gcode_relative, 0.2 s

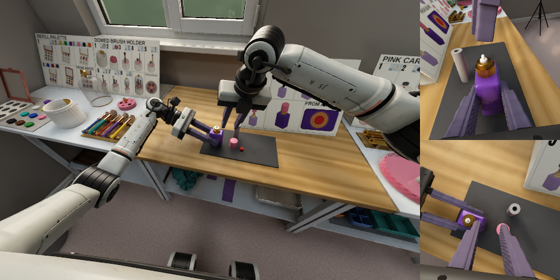R 532 -15 123, 29 15 -95, 11 -99 -12, 34. L 538 32 37, -10 -90 -42, -99 11 0, 34. Base. Camera 149 10 443, 68 8 -73, 12 -99 0

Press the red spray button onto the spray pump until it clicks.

T1 G91 G1 X-1.6 Y-10.1 Z-10.0 A0.2 B-2.8 C7.5 S33.5
T2 G91 G1 X0.0 Y0.0 Z0.0 A0.0 B0.0 C0.0 S23.8
